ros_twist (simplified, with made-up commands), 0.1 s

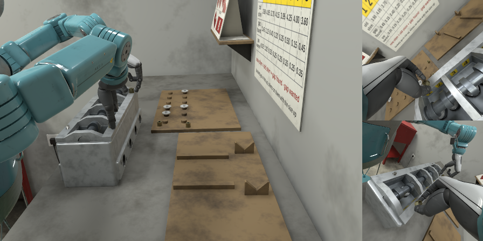R 457 -52 148, 0 0 -100, -13 99 0, 5, tips 15 32 125, 15 61 126, 6 43 74. L 495 232 147, -1 1 -100, -99 16 1, 10, tips 15 -29 124, 15 -64 125, 6 -43 74. Base. Camera 552 -779 430, 10 92 -38, 99 -12 -4

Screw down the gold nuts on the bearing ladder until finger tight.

right_twist: {linear: {x: -0.002, y: 0.002, z: -0.009}, angular: {x: 0.00, y: 0.00, z: 0.00}}
right_gripper: {position: 0.000}
right_thumb: {thumb_x: 0.000, thumb_y: 0.029, thumb_z: -0.010}
right_index: {index_x: 0.010, index_y: -0.047, index_z: -0.010}
right_middle: {middle_x: 0.000, middle_y: 0.000, middle_z: 0.000}
left_twist: {linear: {x: 0.008, y: 0.004, z: -0.005}, angular: {x: 0.01, y: 0.02, z: 1.60}}
left_gripper: {position: 0.005}
left_thumb: {thumb_x: 0.000, thumb_y: 0.000, thumb_z: 0.000}
left_index: {index_x: 0.000, index_y: 0.000, index_z: 0.000}
left_middle: {middle_x: 0.000, middle_y: 0.000, middle_z: 0.000}
cmd_vel: {linear: {x: 0.000, y: 0.000}, angular: {z: 0.00}}
